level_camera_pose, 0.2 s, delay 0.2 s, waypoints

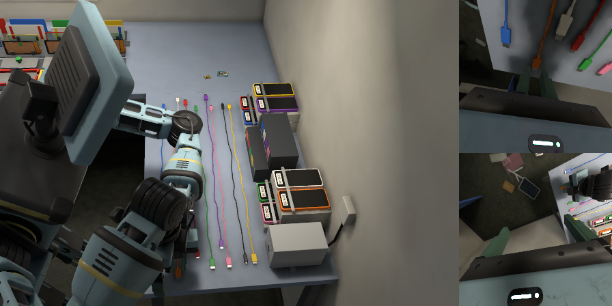R -75 802 414, 0 100 0, 7 0 100, 110. L -68 1139 580, 3 97 -26, 99 0 12, 21. Base. Camera 1184, 5 74 67, 100 -7 0
R481701353500600500507500600110 L483785395503597474599500512021 B500500500

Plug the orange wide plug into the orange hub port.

L483786395503597475599500512021
